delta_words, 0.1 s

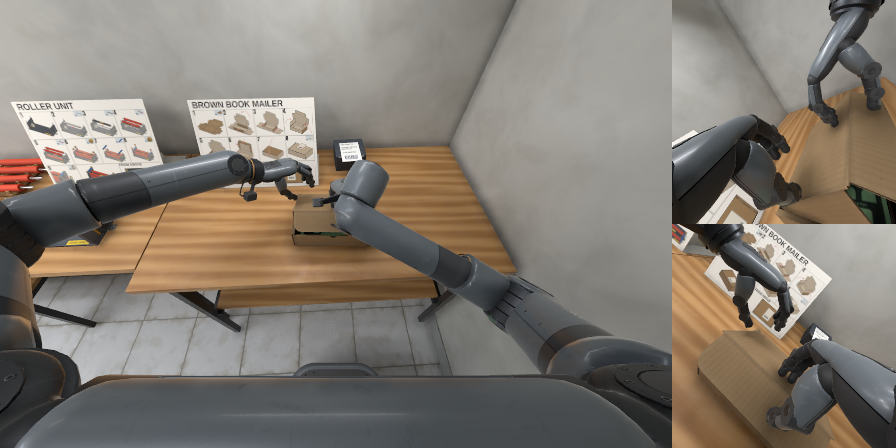R 8 496 402, -5 100 -4, -18 3 98, 46, tips 17 16 124, 26 78 124, 6 78 125, -15 78 121. L -102 499 490, 38 92 11, -73 38 -57, 45, tips 17 -16 124, 26 -77 125, 6 -77 124, -15 -75 121. Base. Head 0 54. Camera 646, 0 81 59, 100 0 0

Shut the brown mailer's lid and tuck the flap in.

R right 2 down 2 tipaway 0 close 1t500501500i500500500m500500500r500500499 L right 19 down 5 away 23 tipaway 3 cw 6 tipleft 6 open 1t500500500i500500500m500499500r499497500 B500500500
